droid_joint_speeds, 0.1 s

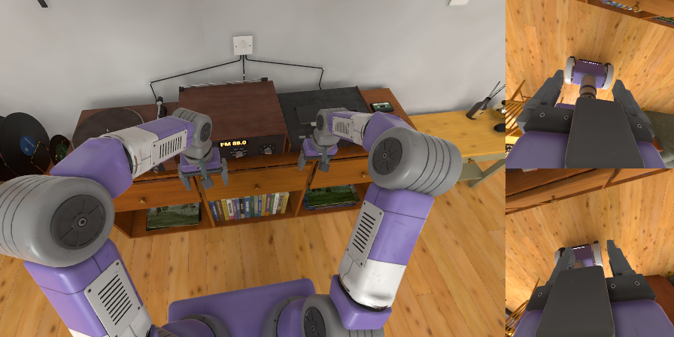R joints 7 31 -5 96 -18 46 2, 493 -285 955, 8 5 -100, -5 -100 -5, 63. L joints -27 27 -6 103 -19 59 32, 425 59 1043, 0 0 -100, 0 -100 0, 94. Torso joints 229. Camera 40 -11 1656, 55 -9 -83, -16 -99 0

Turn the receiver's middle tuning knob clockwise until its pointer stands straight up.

[0.08, -0.11, 0.09, 0.55, 0.22, -1.02, 0.22, 0.68, 0.00, -0.01, 0.00, 0.01, 0.00, 0.00, 0.00, 0.00, 0.000]
